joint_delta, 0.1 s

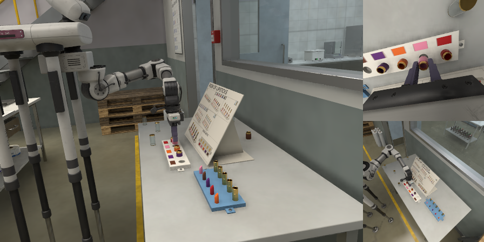R joints -32 100 96 125 85 79 88, 582 -196 55, 0 0 -100, 0 100 0, 25. Torso joints 652. Base. Camera 436 -1406 459, 14 95 -26, 98 -17 -7

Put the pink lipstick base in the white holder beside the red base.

R500499503500503499500476 B500500500
